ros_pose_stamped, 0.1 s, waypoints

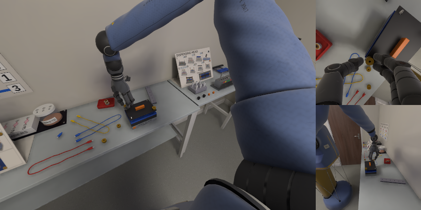R 709 -60 122, 0 -1 -100, -83 -56 1, 25, tips 0 -24 177, 15 23 178, -15 24 178. Base. Camera 134 -37 593, 69 -29 -66, -39 -92 0
pose: {position: {x: 0.7088, y: -0.0601, z: 0.1222}, orientation: {x: 0.884, y: -0.467, z: 0.000, w: 0.005}}
gripper: {position: 0.0251}
thumb: {thumb_x: 0.0000, thumb_y: -0.0245, thumb_z: 0.1767}
index: {index_x: 0.0152, index_y: 0.0228, index_z: 0.1779}
middle: {middle_x: -0.0152, middle_y: 0.0235, middle_z: 0.1785}
base: {forward: 0.0000, left: 0.0000, turn_left: 0.000}

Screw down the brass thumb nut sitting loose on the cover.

pose: {position: {x: 0.7076, y: -0.0591, z: 0.1224}, orientation: {x: 0.997, y: -0.083, z: 0.001, w: 0.004}}
gripper: {position: 0.0253}
thumb: {thumb_x: 0.0000, thumb_y: -0.0237, thumb_z: 0.1766}
index: {index_x: 0.0152, index_y: 0.0221, index_z: 0.1780}
middle: {middle_x: -0.0152, middle_y: 0.0228, middle_z: 0.1784}
base: {forward: -0.0002, left: 0.0000, turn_left: 0.000}
